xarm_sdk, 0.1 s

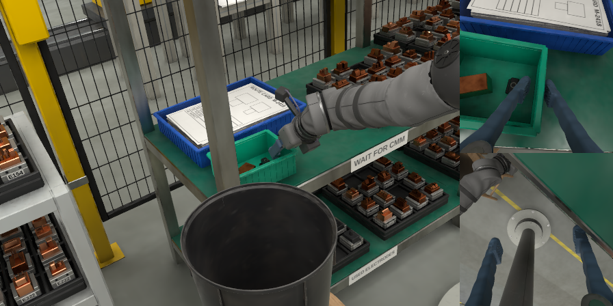R 416 0 1025, 0 0 -100, 38 -93 0, 124. L 657 109 585, 61 -36 -71, -51 -86 0, 22. Camera 215 961 1207, 48 -69 -54, -86 -50 -13
right.set_servo_cartesian([415.9, 0.0, 1024.9, 180.0, 0.0, 22.0])
right.set_gripper_position(850)
left.set_servo_cartesian([656.6, 109.1, 585.0, -179.6, -44.7, -31.2])
left.set_gripper_position(151)

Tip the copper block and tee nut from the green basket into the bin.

left.set_servo_cartesian([656.5, 109.3, 584.9, -179.6, -44.6, -31.1])
left.set_gripper_position(0)
